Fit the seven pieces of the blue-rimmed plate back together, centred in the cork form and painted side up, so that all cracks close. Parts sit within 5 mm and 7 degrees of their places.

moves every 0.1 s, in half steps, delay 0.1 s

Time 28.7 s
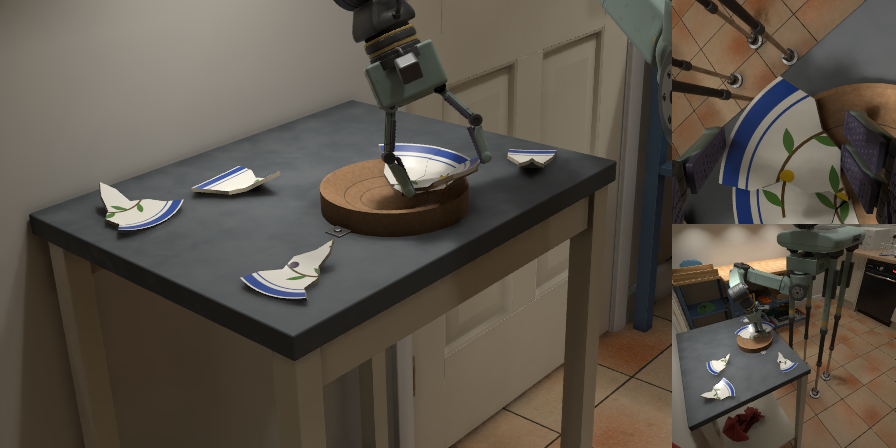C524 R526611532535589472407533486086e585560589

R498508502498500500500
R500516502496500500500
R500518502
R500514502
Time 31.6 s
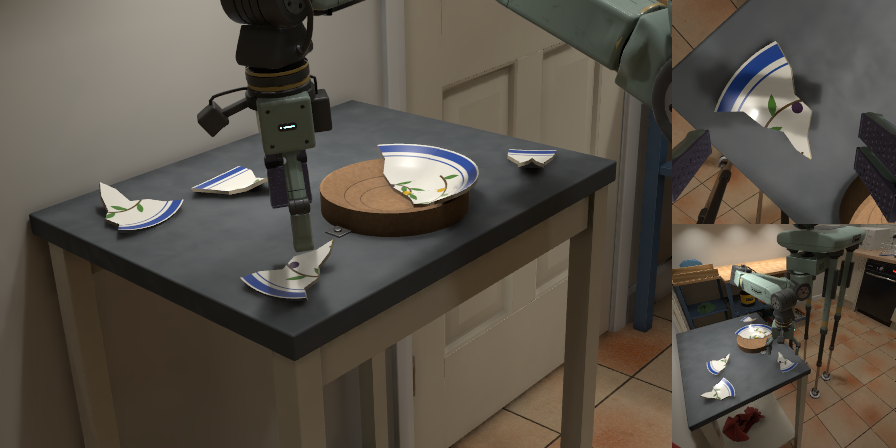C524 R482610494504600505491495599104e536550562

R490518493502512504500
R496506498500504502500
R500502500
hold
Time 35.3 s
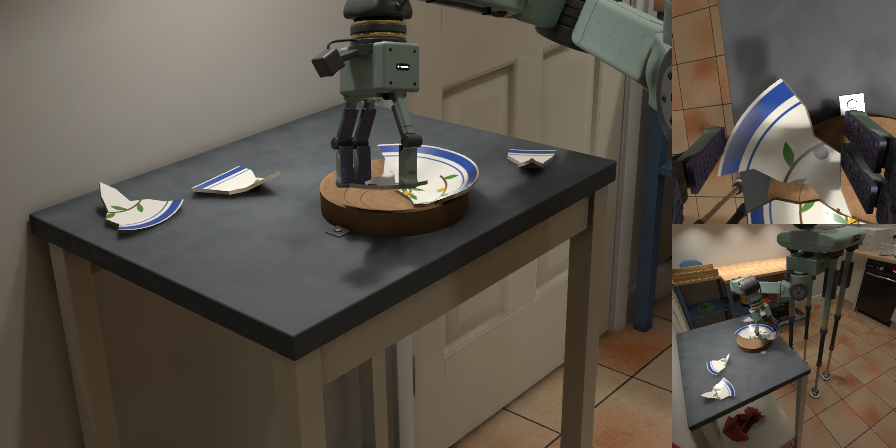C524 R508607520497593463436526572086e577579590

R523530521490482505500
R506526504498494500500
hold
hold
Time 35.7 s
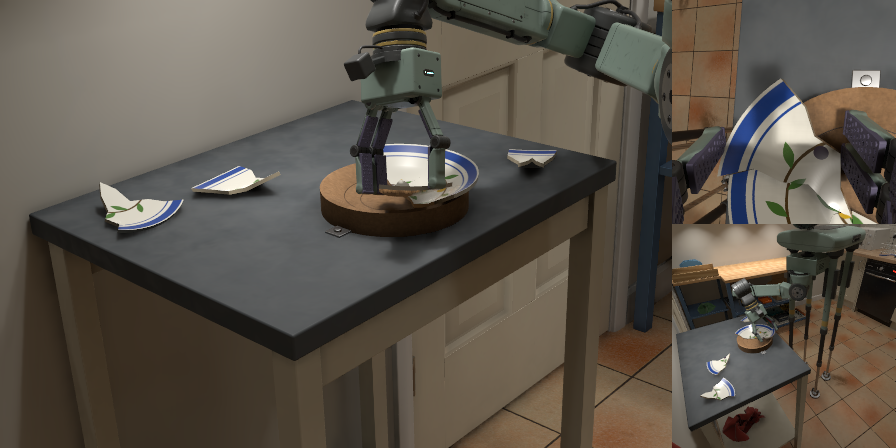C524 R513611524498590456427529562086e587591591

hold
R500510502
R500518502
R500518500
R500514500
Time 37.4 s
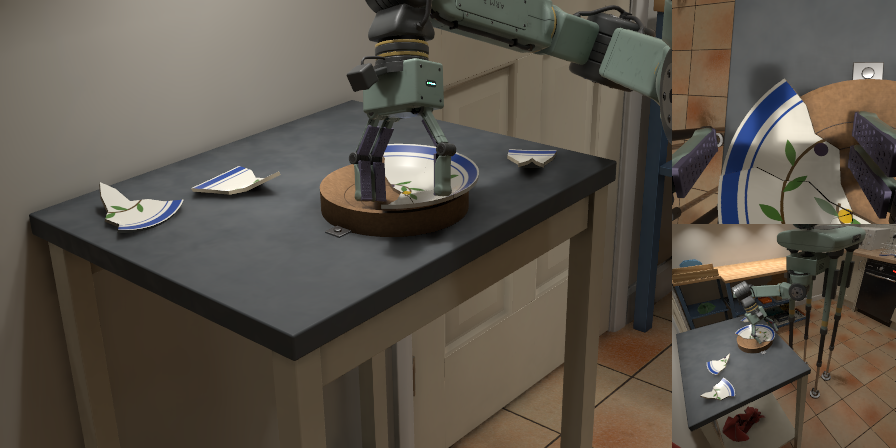C524 R513613525498590456426528561097e589593591

R432468510508486508500
R403480516511480511500
R385494519513476513500
R379504519515474513500
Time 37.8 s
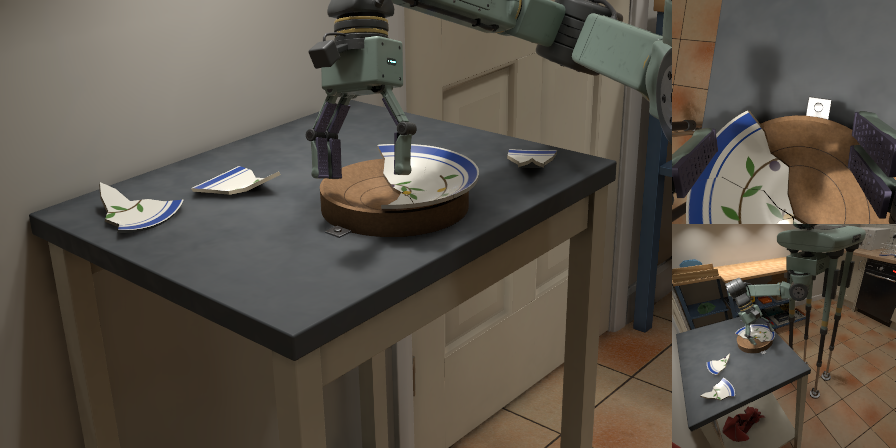C524 R499607527497592461419521554097e577586590

R379506517515474513500
R379504519515474513500
R379504519517474513500
R377504521517472511500
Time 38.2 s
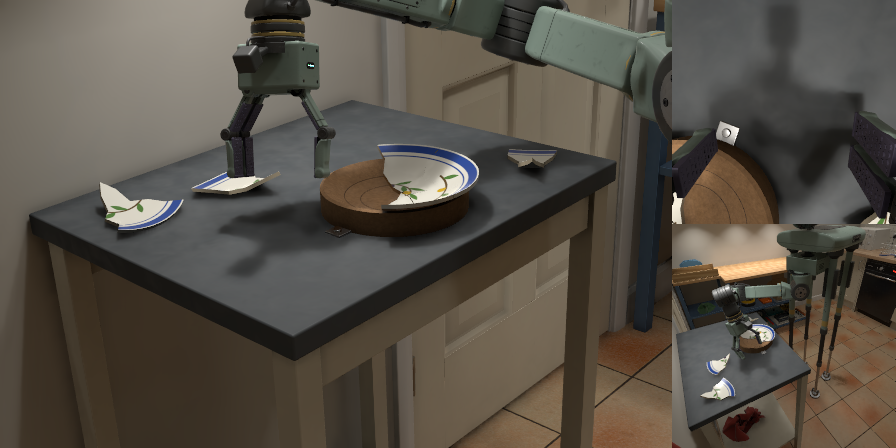C524 R474608531497595469408509539097e557581584

R377506519517472511500
R377506519517474511500
R379506519517474511500
R389504518515476509500
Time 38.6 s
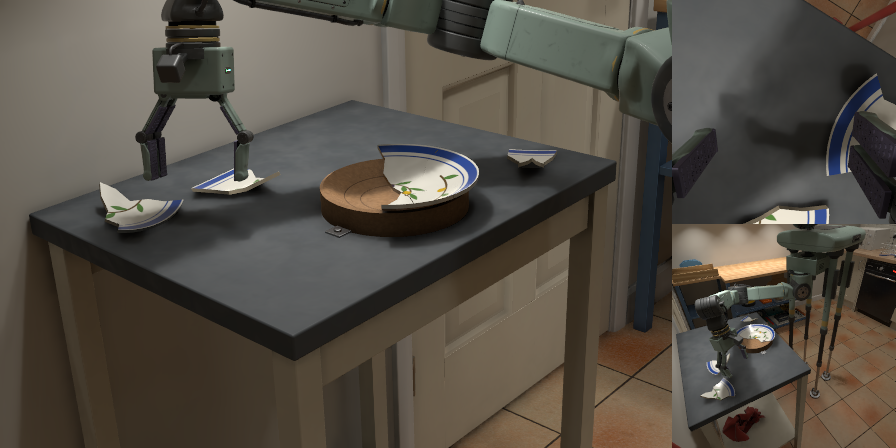C524 R449609535496598479402501521097e538575571

R403506516513478509500
R435514512510486507500
R464522508506492506500
R486518505
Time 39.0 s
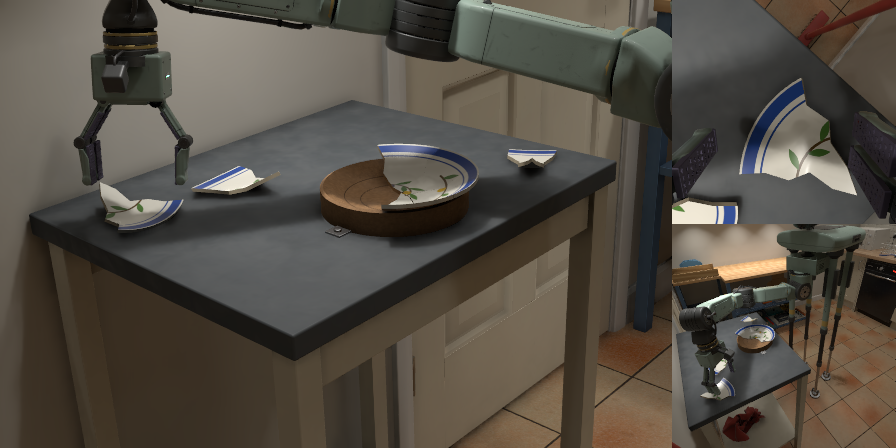C524 R432611538494599485400496507097e524571556

R496508504502500502500
hold
hold
R498514498
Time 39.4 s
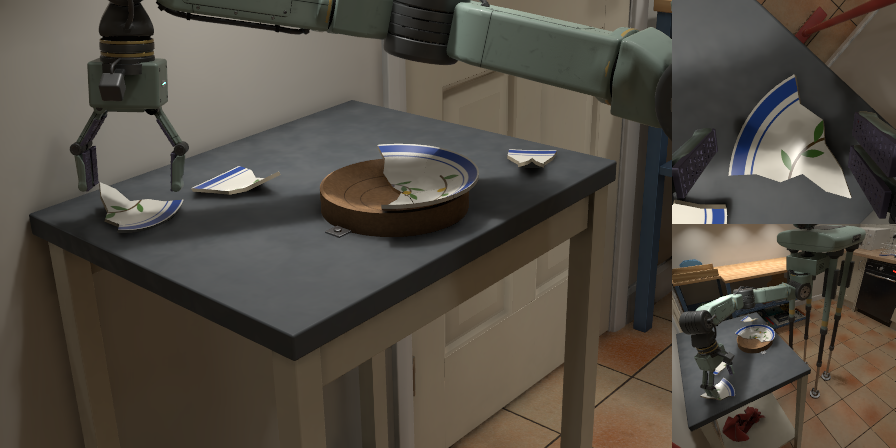C524 R431612538494599486400494507097e523571555

R498528496500500500493
R498536494
R498536494
R498528496
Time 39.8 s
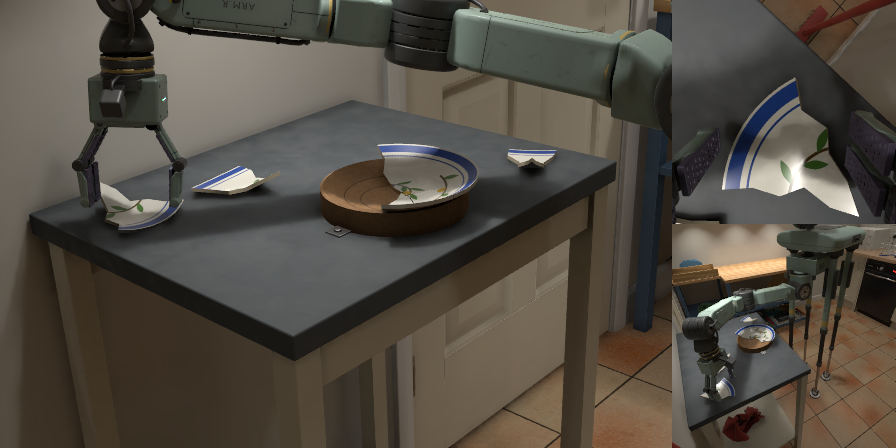C524 R431618537494599486400495507090e523574555

R498522496
R500512498
hold
R500502500
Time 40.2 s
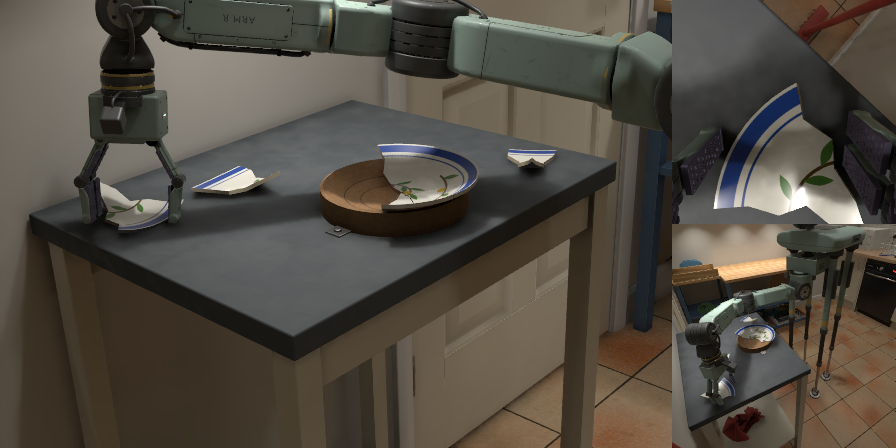C524 R430622536494599486400494507090e523576555

hold
R500500500500500500484
hold
hold
hold
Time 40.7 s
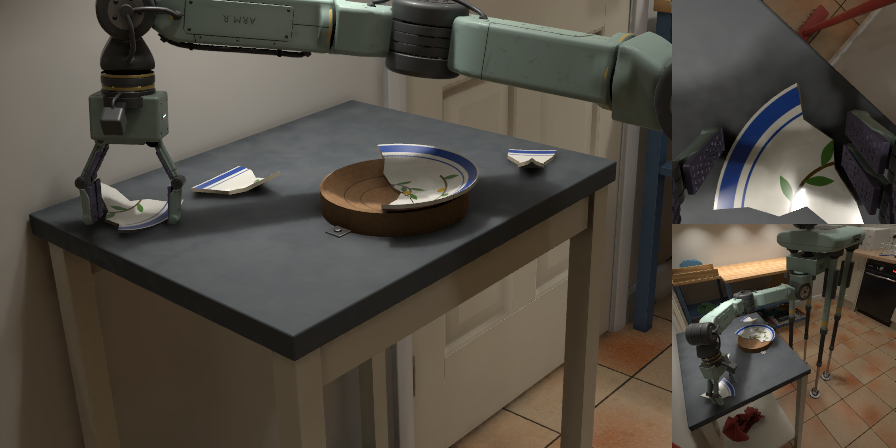C524 R430622537494599486400494507085e523576555

hold
hold
R500500500500500500493
R500500500500500500504
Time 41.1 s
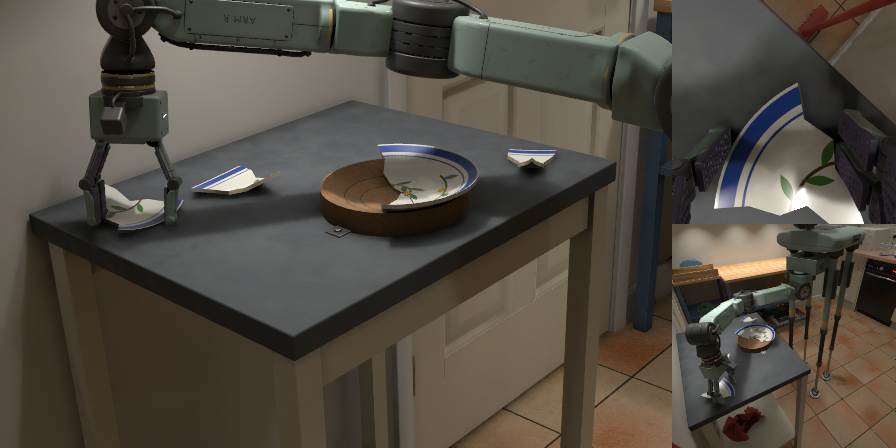C524 R430622537494599486400494507079e523576555

hold
hold
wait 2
R500484500
R504466500500502500500
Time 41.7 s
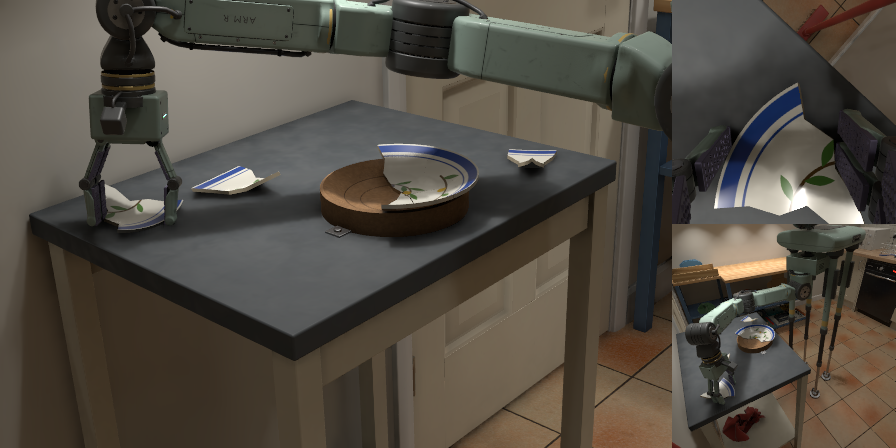C524 R430622537494599486400494507078e523576555

R522444499498516502500
R546440495494534504500
R572454496490554507500e573506582
R592474495484568507500e591522593
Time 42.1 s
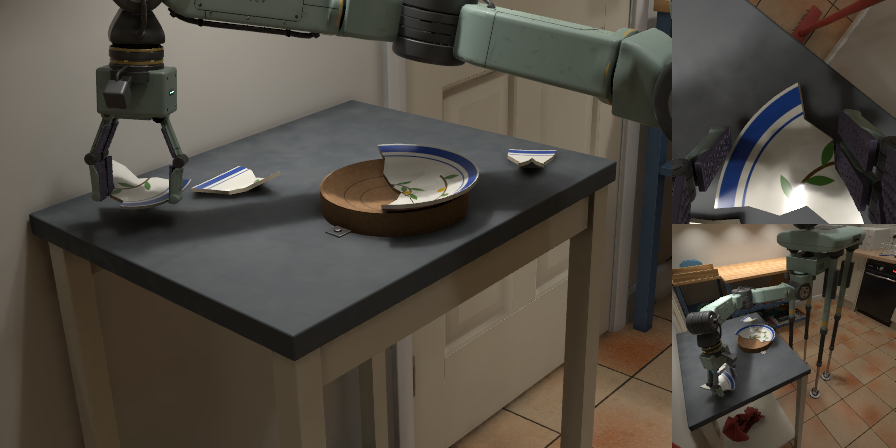C524 R435613536490599486402493518078e527573560

R600488492480572507500
R602492490476574505500
R602490490474574505500
R600490492472570504500
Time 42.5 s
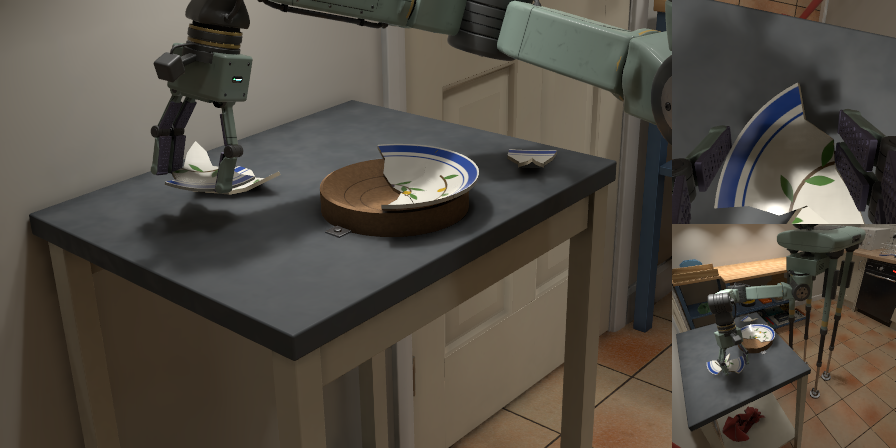C524 R454609535476596483423492563078e548577578

R602490492470570504500
R602490492468570502500
R602490490464570502500e608540530
R600490490462568502500
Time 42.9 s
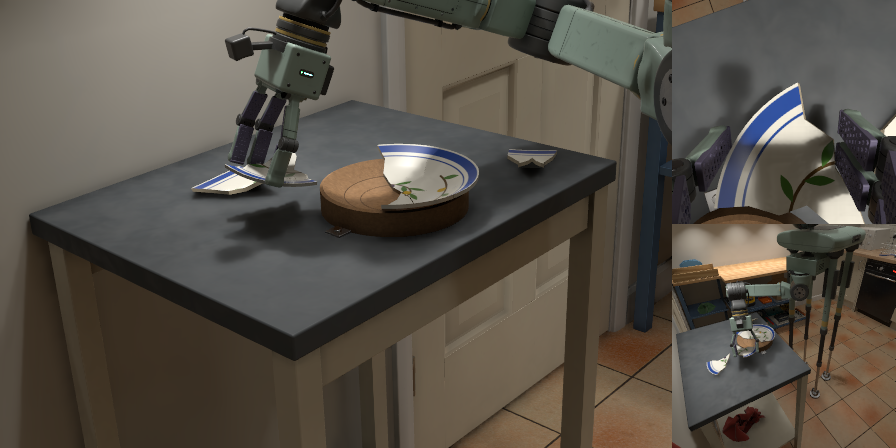C524 R474607533463591480462505592078e570582588

R592498493464560502500
R576508494470550500500
R548520495480532499500
R522528497490514501500
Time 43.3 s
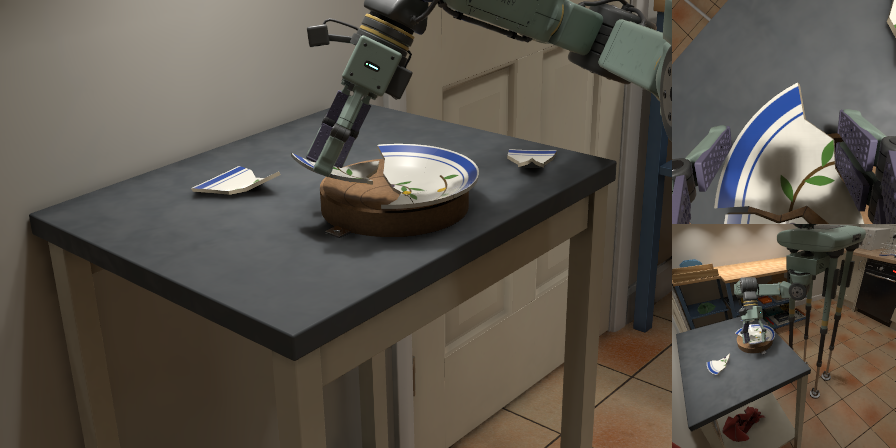C524 R493606531452585477503528596078e591591591

R504522500496502500500
hold
hold
hold
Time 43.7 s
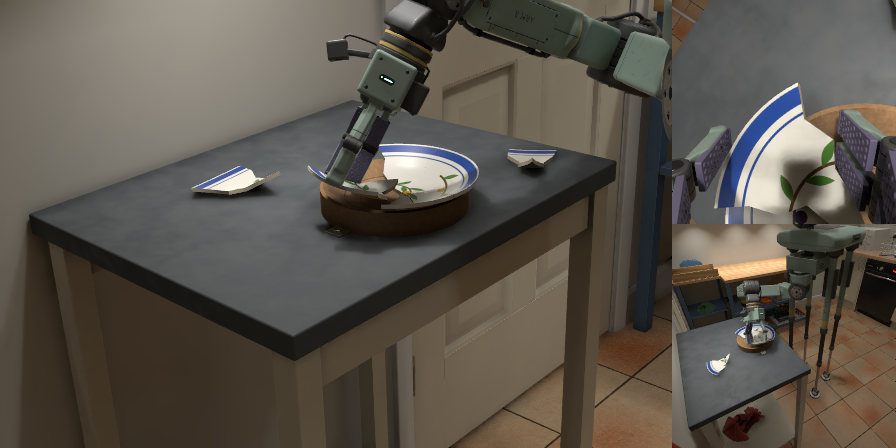C524 R495610531450583476509532594078e595595591

R500508498500500498500
R502516498
R502518500
R502514500
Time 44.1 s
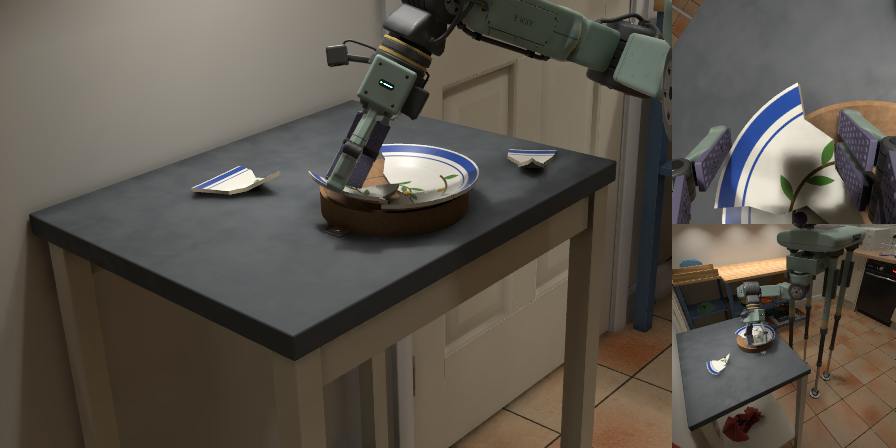C524 R495612531451584476509532594078e595596591

R502510500
R504506500
R504502502
R504502500500500500511
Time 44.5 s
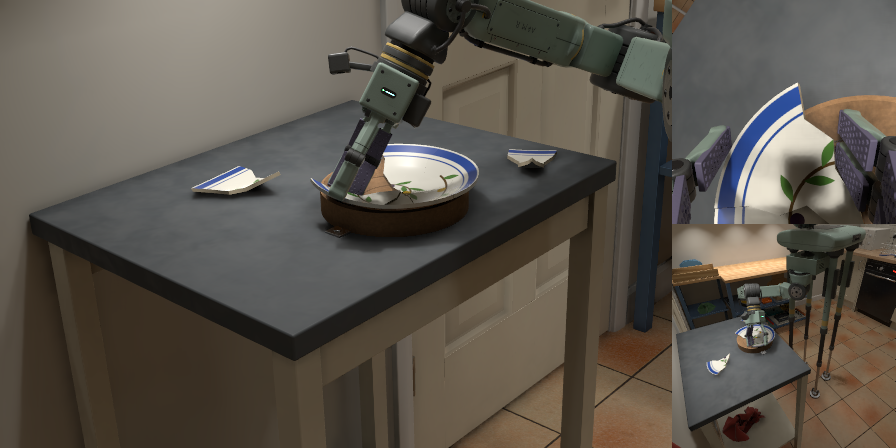C524 R496614531451584476509532594078e596597591

hold
hold
hold
hold
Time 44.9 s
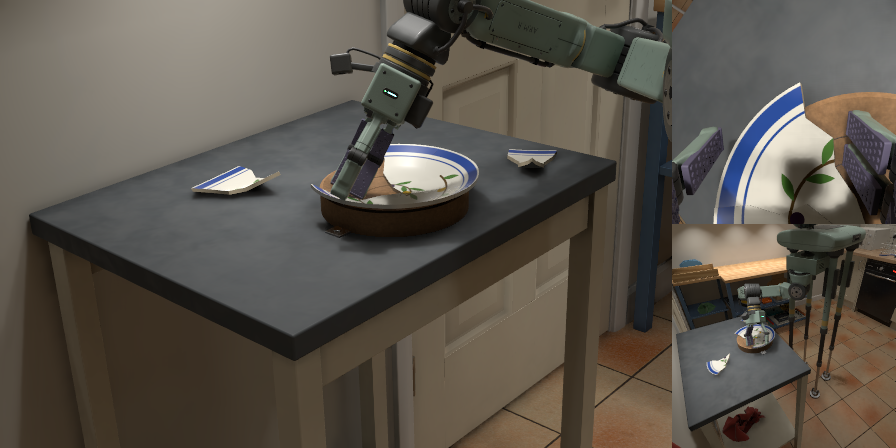C524 R496614531451584476509532594090e597598591

hold
R500480500
R504460504498504498500
R523444521491516490500
R548444537485534481497
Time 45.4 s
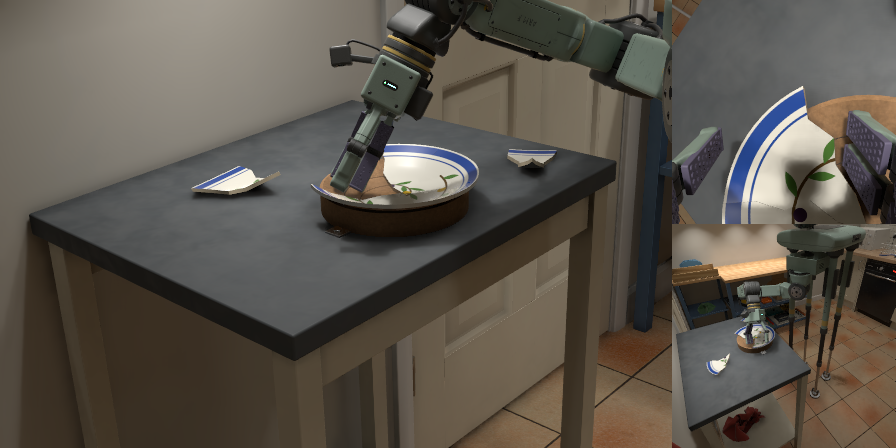C524 R497610531451584476510533594090e596595591

R571464556478550471500
R588486567474564465496
R594502575472570464500
R596506575476572463500
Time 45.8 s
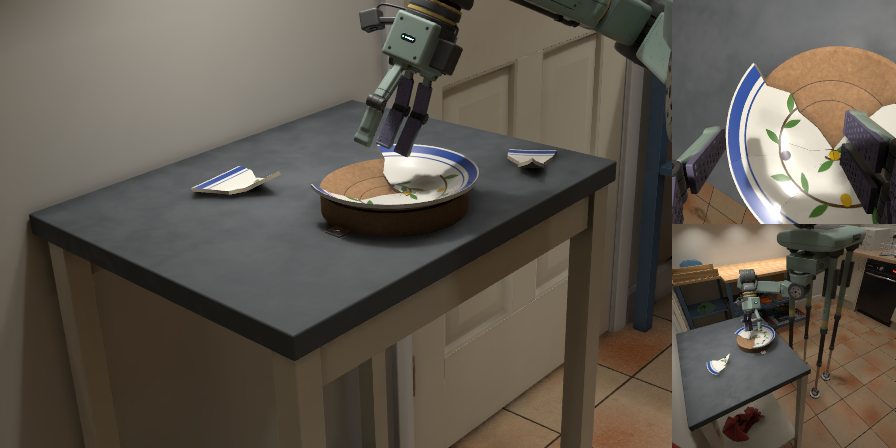C524 R510603541459589479546540579085e607588591

R596506575478574463500
R598506575482576463497e587472473
R596506573484576465500
R597506577486578465500
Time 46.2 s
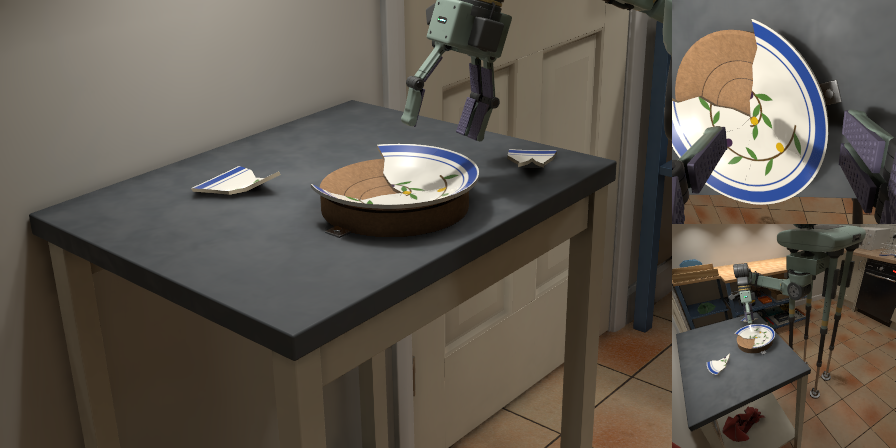C524 R530603556471594482586534538083e627584586

R599504576490578465500e587432453
R596506575492578466500e583418445
R588514569494572470500
R575524558497562476497
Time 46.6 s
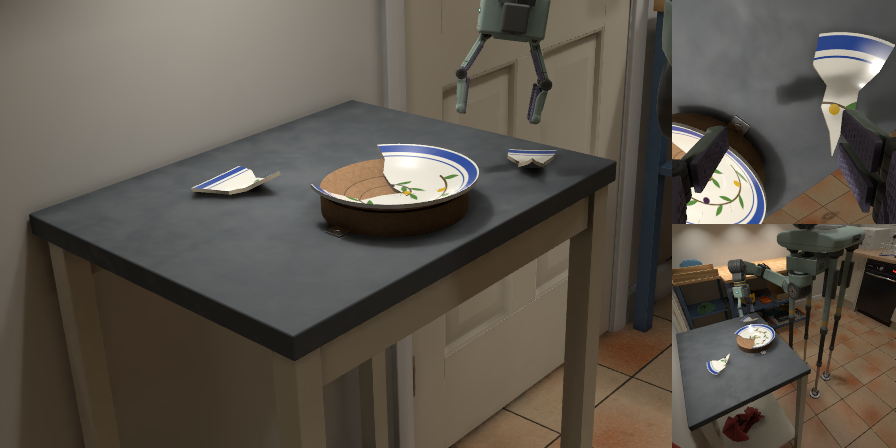C524 R549604571485598486598512483082e644572577

R548534537499540484500
R521536515502516492497
R502526504
R500512500
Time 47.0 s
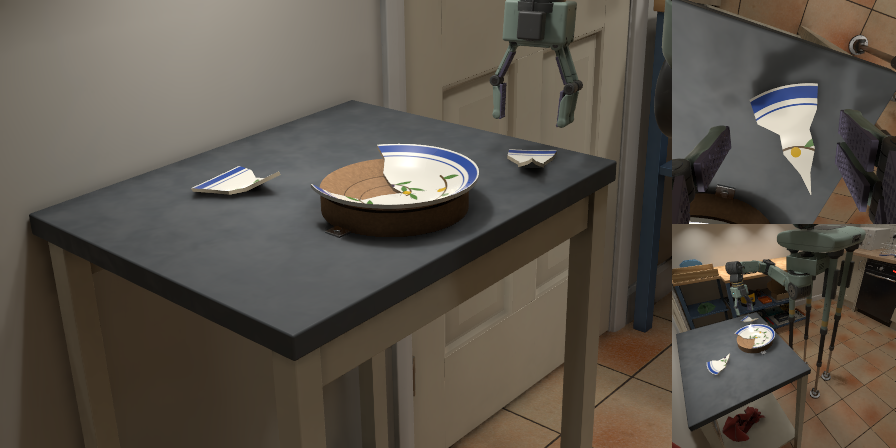C524 R560610579493599487589501454079e652569571

hold
hold
hold
hold
R498512498
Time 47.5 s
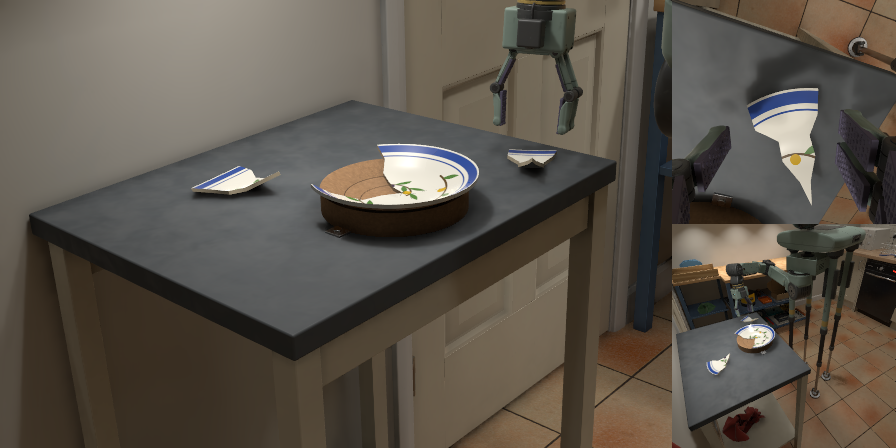C524 R560612579493599488589500454079e652570571

R498526498500500500494
R498536496
R498534496
R498528496
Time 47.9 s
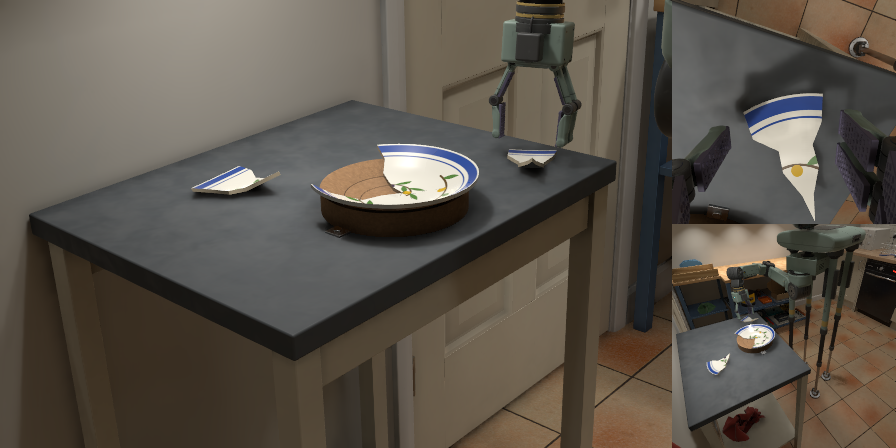C524 R560617579493599488589500454079e652572572

R498520498
R498512498
R500506498
R500502500
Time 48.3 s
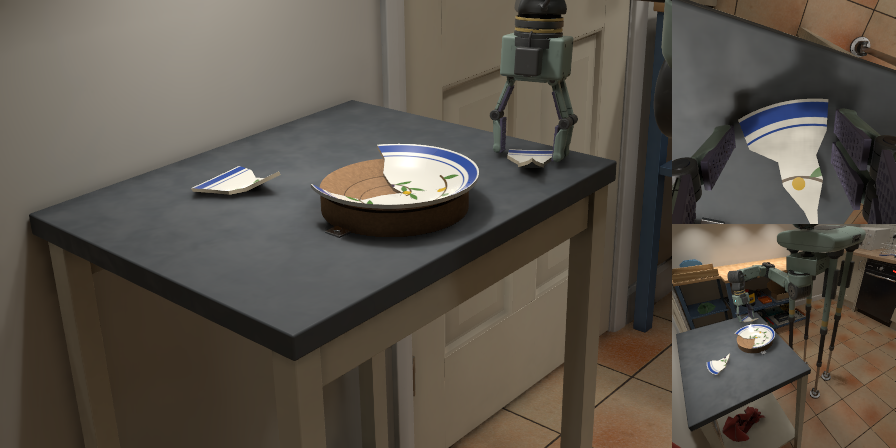C524 R559621578493599488589500454073e652574572

hold
R500500500500500500484
R500500500
hold
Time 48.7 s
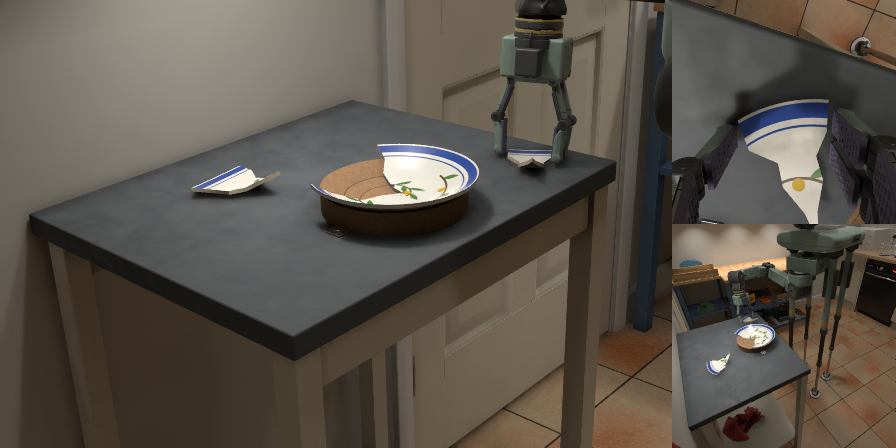C524 R559621578493599488589500454067e652574572

hold
hold
R500500500500500500493
R500500500500500500504
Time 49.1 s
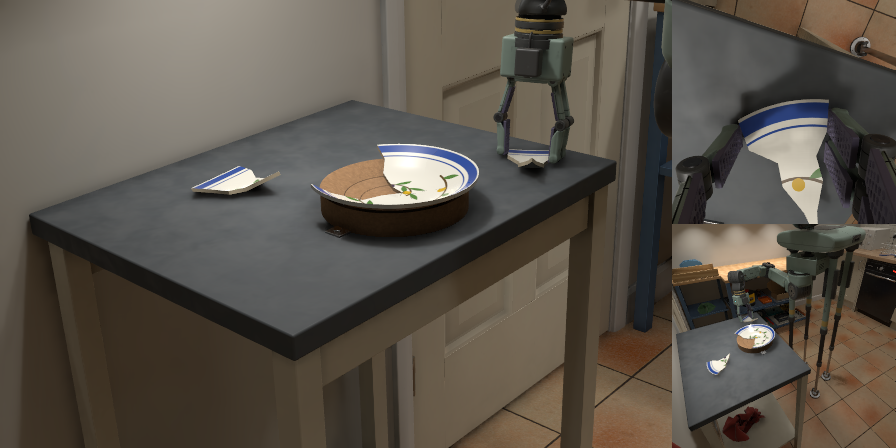C524 R560621578493599488589500454063e652574572

hold
hold
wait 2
R500482500
R496460498500498502500
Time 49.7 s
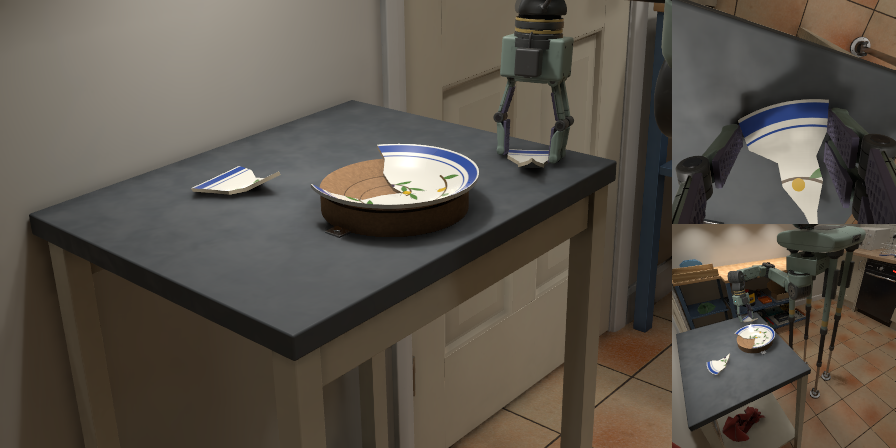C524 R560621578493599488589500454063e652574572

R479438489502486506500
R459428478505472510500
R430444464507450516500e446494537
R407468451509432520500e427514550
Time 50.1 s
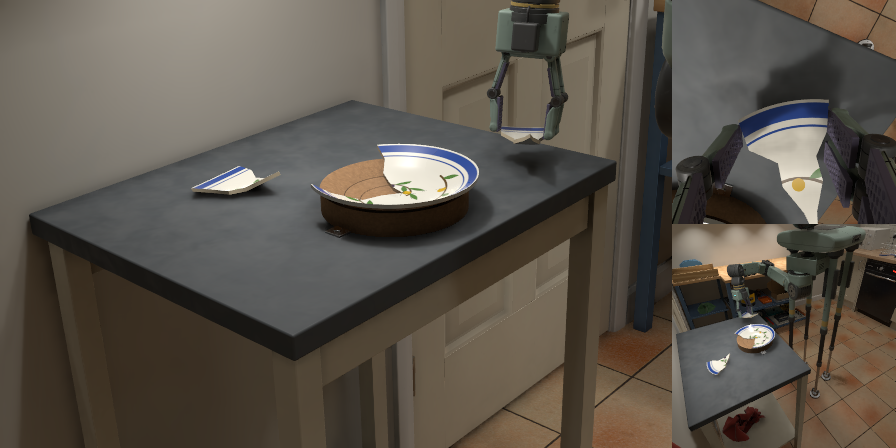C524 R556610576491599489593504463063e649569573

R395488444511424523500
R393490442513422525500
R395490444515424525500
R393490444519424525500
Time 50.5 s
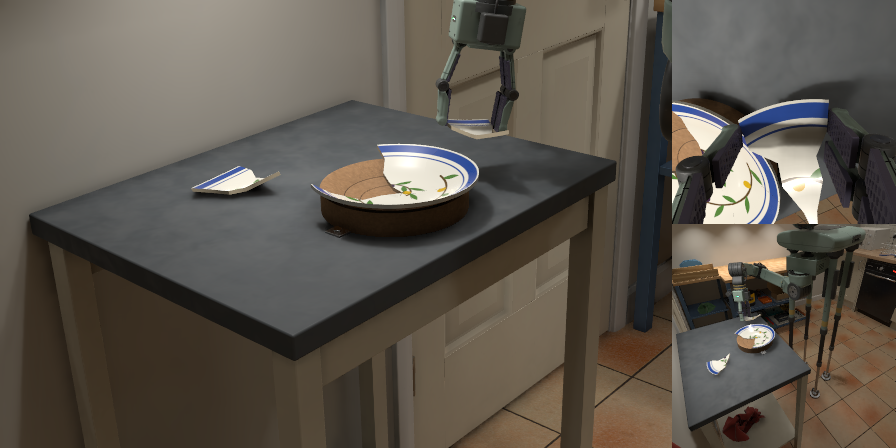C524 R535605566482598490597520514063e632572584

R391490444521424525500
R391490442523424525500
R393490444523426525500
R397494446525428525500
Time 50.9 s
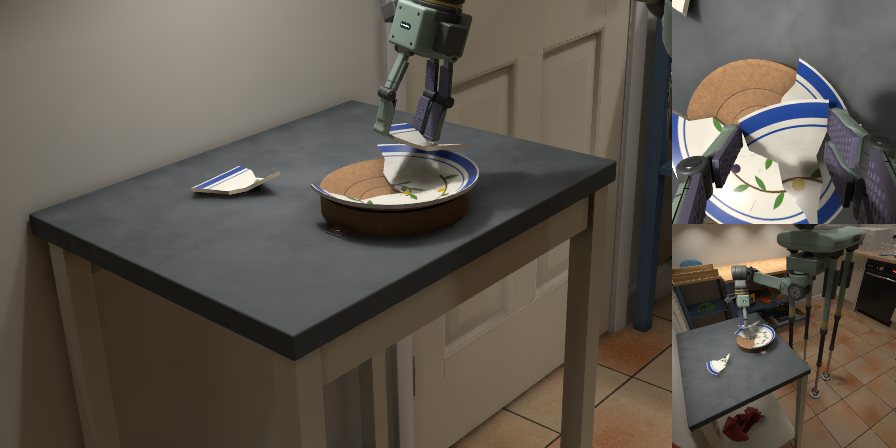C524 R513603554471595491571528565063e611573590

R405504449525436523500
R417518457523446519500
R450530475515466511500
R479536491506486506500
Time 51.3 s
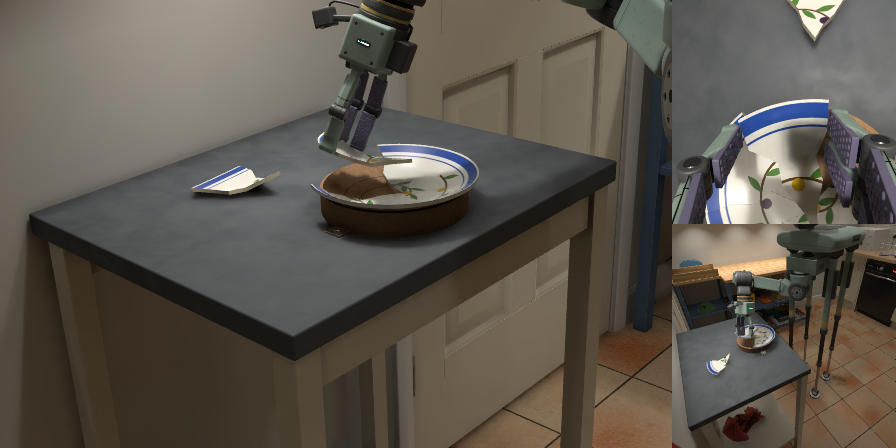C524 R494604544462592492531521593063e592574592

R498526500
hold
R500502502500500500500
hold
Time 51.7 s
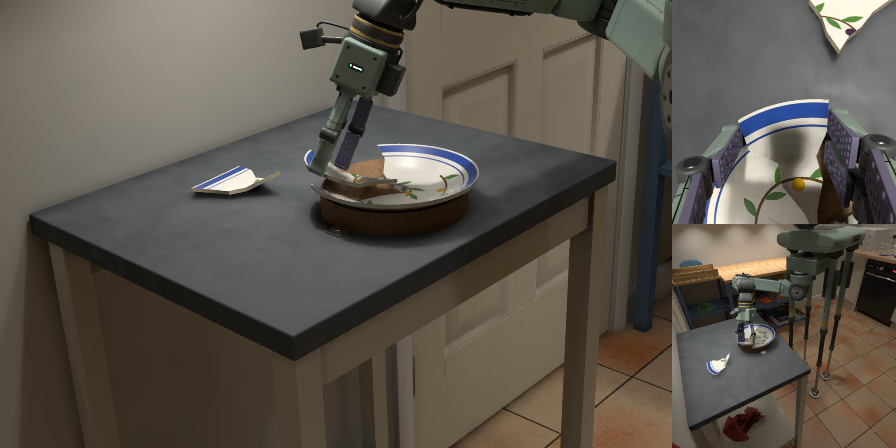C524 R491609542460591492524519595063e591577592

hold
R500508500
R500516500500498498500
R500518500e500518502
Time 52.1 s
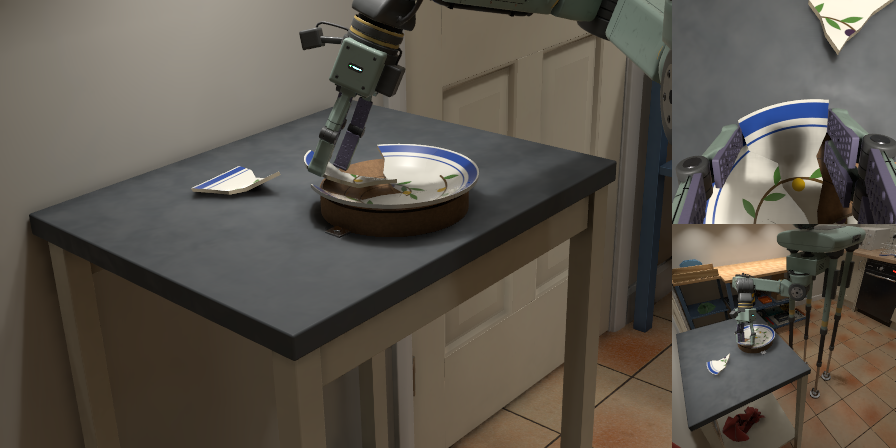C524 R491609543460591492524519595063e591577592

R500514500
R504510498
R506508498
R504504498
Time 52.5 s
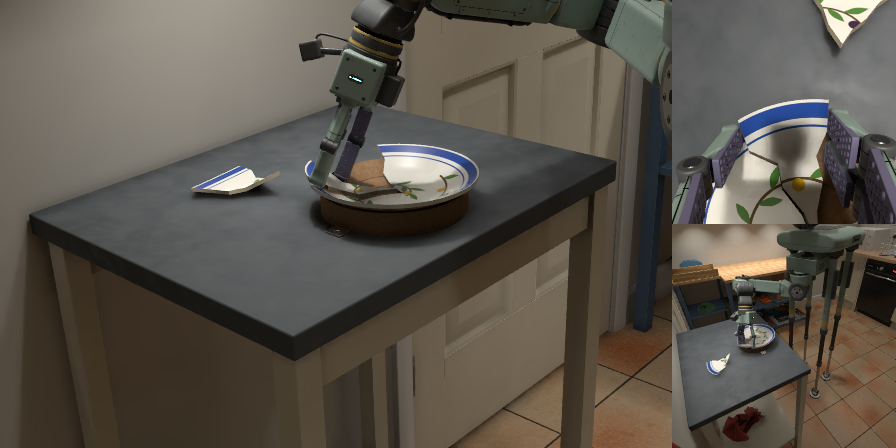C524 R491613542461591491523519595063e591580592

R502502498500500500510
hold
hold
hold
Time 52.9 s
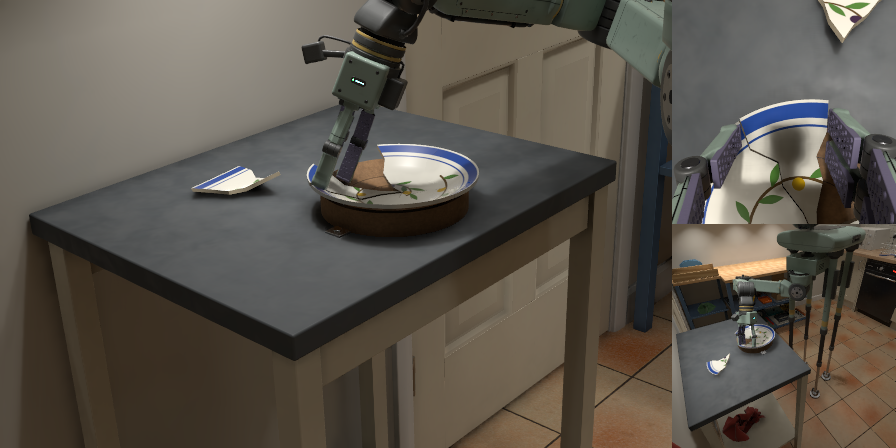C524 R492613542460591492523519595067e591580592

hold
hold
R500486500
R494470504500498498508
R473464520506492492500
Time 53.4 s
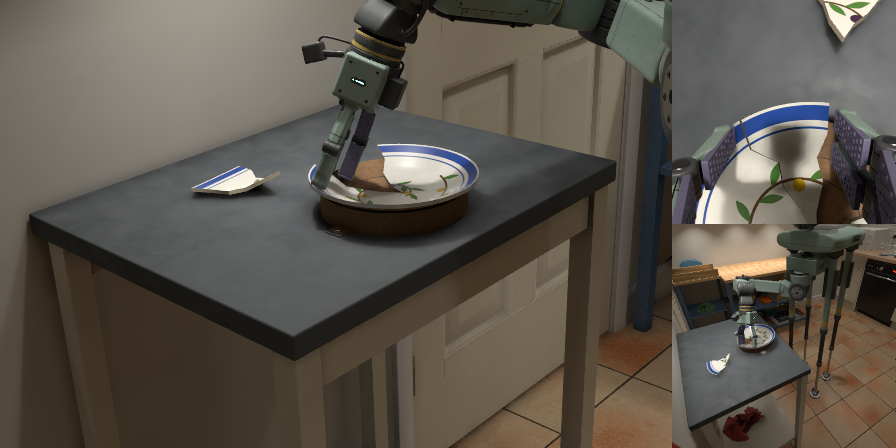C524 R492612542461591492523519595073e591580592

R448472537511482485519
R423488550515474477500
R409506559516468473517
R403514564516466471500
